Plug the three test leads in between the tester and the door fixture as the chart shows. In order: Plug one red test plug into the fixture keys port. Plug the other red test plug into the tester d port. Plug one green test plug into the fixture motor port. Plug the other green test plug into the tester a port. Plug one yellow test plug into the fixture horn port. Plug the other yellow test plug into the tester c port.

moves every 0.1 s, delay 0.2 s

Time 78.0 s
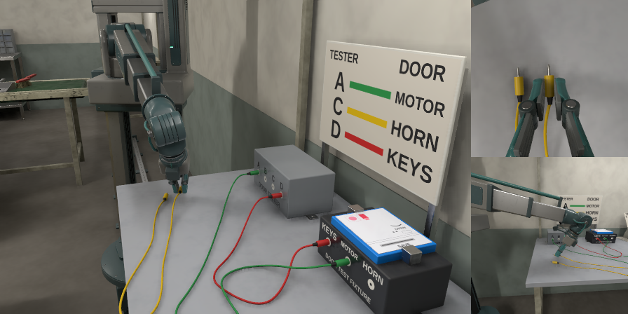C520 R468607491504587550600499495011e457553487

R539478446499516493500
R540480444499517493500
R540482444498517492500
R541484443498517493500
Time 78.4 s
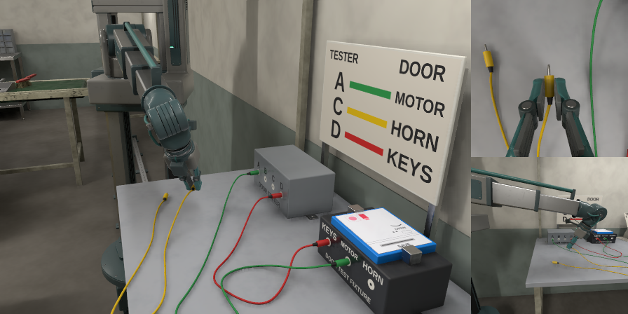C520 R480598474518586547597492478011e461546472

R541486443497517493500
R541488443497517493500
R542490443497518493500
R542491442496518493500
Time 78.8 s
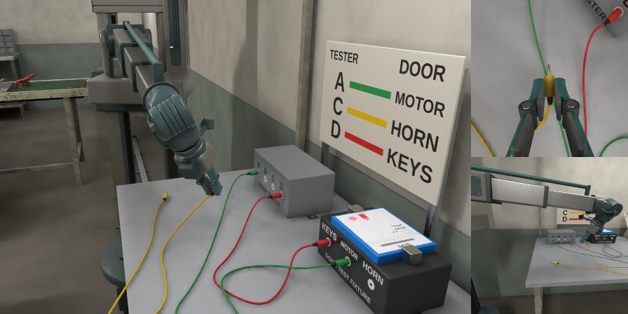C520 R493593454533585540590484459011e465541457

R542493442495519493500
R542494442495519493500
R542497443495519493500
R543499443494519493500
